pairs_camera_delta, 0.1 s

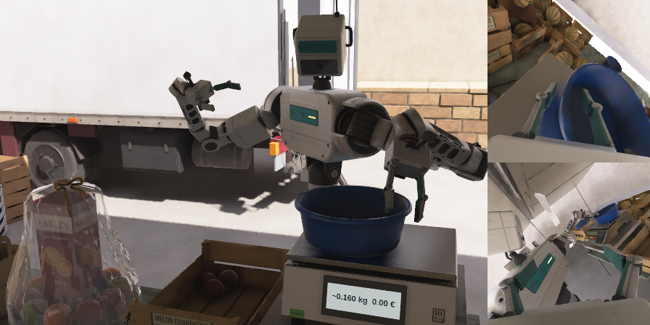R -63 -245 2009, 74 21 -64, -62 58 -53, 144. L 375 109 1249, -23 78 -59, -96 -28 -1, 58. Camera 657, -3 -97 -24

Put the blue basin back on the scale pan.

R: position x=+0 y=+0 z=+0 grip=+1 | L: position x=+1 y=-2 z=+2 rotation rx=+0.0 ry=+0.0 rz=+0.1
